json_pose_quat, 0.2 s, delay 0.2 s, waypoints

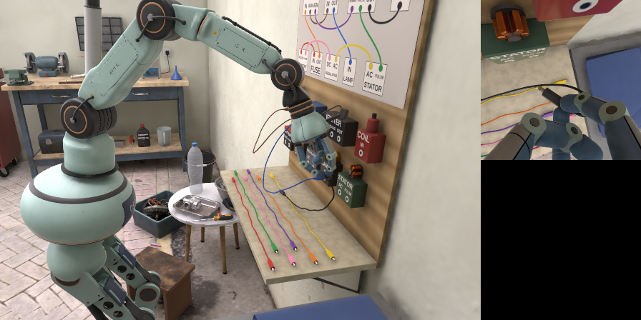R 611 -292 214, 37 -26 -89, -56 -83 1, 14, tips 0 28 100, 7 4 144, -8 5 144. Base. Camera 329 -1035 547, 9 92 -37, 100 -9 1
{"arm": {"position": [0.611, -0.292, 0.214], "rotation": [0.074, 0.931, -0.282, 0.221], "gripper": 0.014, "thumb": [0.000, 0.028, 0.100], "index": [0.007, 0.004, 0.144], "middle": [-0.008, 0.005, 0.144]}, "base": [0.000, 0.000, 0.000]}

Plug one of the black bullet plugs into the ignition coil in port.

{"arm": {"position": [0.618, -0.297, 0.235], "rotation": [0.027, 0.877, -0.411, 0.249], "gripper": 0.000, "index": [0.000, 0.003, 0.140], "middle": [-0.001, 0.004, 0.140]}}
